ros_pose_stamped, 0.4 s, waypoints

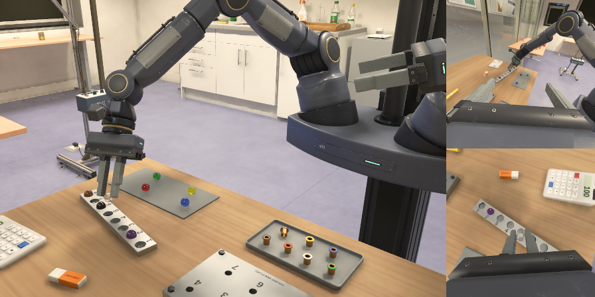R 681 -261 59, 44 30 -85, 57 -82 0, 18. L 396 124 318, 42 -87 -27, -89 -45 5, 110. Camera 998 433 447, -63 -68 -37, -73 68 0
right_pose: {position: {x: 0.6812, y: -0.2609, z: 0.0587}, orientation: {x: -0.917, y: -0.290, z: -0.263, w: 0.081}}
right_gripper: {position: 0.0182}
left_pose: {position: {x: 0.3956, y: 0.1241, z: 0.3180}, orientation: {x: 0.686, y: -0.408, z: 0.502, w: 0.332}}
left_gripper: {position: 0.1100}

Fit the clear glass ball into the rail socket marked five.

right_pose: {position: {x: 0.6899, y: -0.2544, z: 0.0406}, orientation: {x: -0.917, y: -0.290, z: -0.263, w: 0.081}}
right_gripper: {position: 0.0002}
left_pose: {position: {x: 0.3957, y: 0.1240, z: 0.3179}, orientation: {x: 0.686, y: -0.408, z: 0.503, w: 0.332}}
